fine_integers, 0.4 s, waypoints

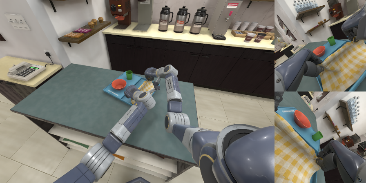R 720 -325 70, 40 -6 -92, 77 57 29, 0, tips 17 36 123, 21 47 125, 4 42 123, -12 47 122, -27 84 110. L 596 -168 73, 40 -7 -91, -88 -32 -36, 0, tips 15 -40 124, 22 -51 126, 3 -46 125, -13 -47 122, -28 -49 109. Base. Head -19 45. Camera 111 -29 612, 67 -23 -71, -33 -95 0
72017,-32501,7025,12819,24266,1849,0,1652,3589,12304,2132,4743,12470,395,4236,12331,-1230,4741,12197,-2735,8416,10972,59636,-16814,7319,-23525,17055,-5536,0,1528,-4012,12408,2179,-5070,12564,328,-4611,12508,-1254,-4655,12185,-2756,-4854,10922,0,0,0,-3313,7860

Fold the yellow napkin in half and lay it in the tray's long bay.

75405,-29928,2886,12795,24205,1861,0,2052,7235,10248,1815,2496,11195,537,3590,11871,-1232,4746,12202,-2733,8421,10970,63015,-14194,3533,-23523,17064,-5522,0,2095,-8036,9982,1818,-2693,11315,561,-3498,11851,-1254,-4650,12186,-2747,-4852,10922,6,9,-2,-3317,7855
